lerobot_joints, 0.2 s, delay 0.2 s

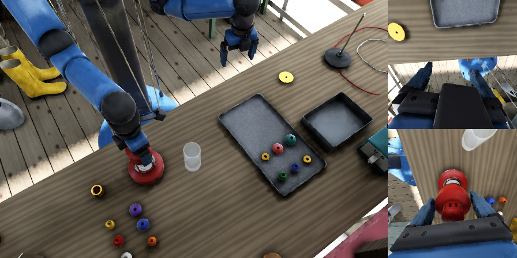R joints -25 29 76 0 -105 95, 555 5 149, 0 0 -100, 94 34 0, 83. L joints 41 -6 121 0 -115 -41, 308 413 142, 0 0 -100, 0 -100 0, 94. Torso joints 804. Base. Camera 931 72 878, -47 13 -87, 30 95 -2
{"right_j1.pos": -24.8, "right_j2.pos": 28.8, "right_j3.pos": 75.7, "right_j4.pos": 0.1, "right_j5.pos": -104.7, "right_j6.pos": 95.1, "right_grip.pos": 89, "left_j1.pos": 40.8, "left_j2.pos": -6.1, "left_j3.pos": 121.3, "left_j4.pos": 0.0, "left_j5.pos": -115.2, "left_j6.pos": -40.9, "left_grip.pos": 100, "t1.pos": 804.2, "forward.pos": 0.0, "left.pos": 0.0, "turn_left.pos": 0.0}

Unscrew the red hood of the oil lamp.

{"right_j1.pos": -24.9, "right_j2.pos": 28.7, "right_j3.pos": 75.9, "right_j4.pos": 0.1, "right_j5.pos": -104.7, "right_j6.pos": 95.0, "right_grip.pos": 66, "left_j1.pos": 40.9, "left_j2.pos": -6.2, "left_j3.pos": 121.4, "left_j4.pos": 0.0, "left_j5.pos": -115.2, "left_j6.pos": -40.9, "left_grip.pos": 100, "t1.pos": 804.2, "forward.pos": 0.0, "left.pos": -0.2, "turn_left.pos": 0.0}
